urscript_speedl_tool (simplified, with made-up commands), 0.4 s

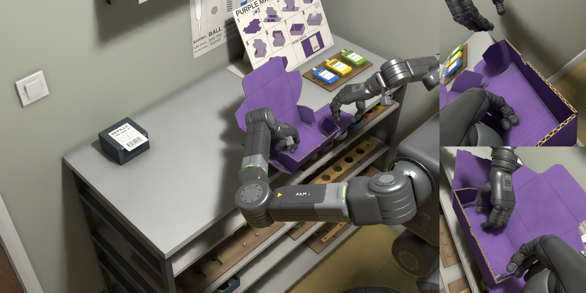R 364 1165 1361, -6 100 8, -97 -7 22, 33, tips 15 23 124, 21 71 125, 4 71 125, -12 72 122, -28 74 109. L 174 1259 1306, 0 100 3, -75 2 -66, 33, tips 15 -25 124, 21 -74 125, 4 -73 125, -13 -74 121, -27 -76 109. Base. Camera 2177, -2 68 73, 100 3 0

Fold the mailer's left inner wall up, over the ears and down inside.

right: speedl(in_tool([0.001, 0.001, 0.000, 0.00, 0.00, 0.00]), a=5)
right: rq_move(166)
right: set_thumb([0.000, 0.000, 0.000])
right: set_index([0.000, 0.000, 0.000])
right: set_middle([0.000, 0.000, 0.000])
right: set_ring([0.000, 0.000, 0.000])
right: set_little([0.000, 0.000, 0.000])
left: speedl(in_tool([-0.006, -0.054, -0.007, 0.00, -0.01, -0.10]), a=5)
left: rq_move(131)
left: set_thumb([0.000, 0.011, -0.001])
left: set_index([0.000, -0.015, 0.000])
left: set_middle([0.000, -0.015, 0.000])
left: set_ring([0.000, -0.013, 0.000])
left: set_little([0.000, -0.013, 0.000])
set_base([0.000, 0.000, 0.002])
